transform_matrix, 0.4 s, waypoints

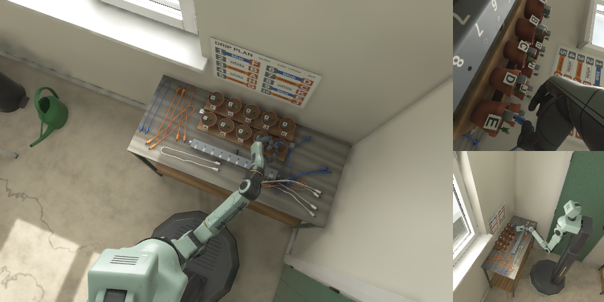R 665 -195 128, 75 -57 -34, 62 78 8, 12, tips 22 34 129, 23 78 131, 8 53 90, -13 48 80. Base. Camera 231 -148 1519, 22 10 -97, 38 -92 0
matrix: -0.214 0.625 0.751 0.665 0.273 0.776 -0.568 -0.195 -0.938 0.084 -0.336 0.128; gripper: 0.012; thumb: 0.022 0.034 0.129; index: 0.023 0.078 0.131; middle: 0.008 0.053 0.090; ring: -0.013 0.048 0.080
base: 0.000 0.000 0.000

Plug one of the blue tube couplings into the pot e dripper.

matrix: -0.214 0.625 0.751 0.685 0.274 0.776 -0.568 -0.210 -0.938 0.084 -0.337 0.118; gripper: 0.006; thumb: 0.022 0.038 0.127; index: 0.024 0.073 0.129; middle: 0.008 0.053 0.088; ring: -0.013 0.048 0.078
base: 0.000 0.000 0.001
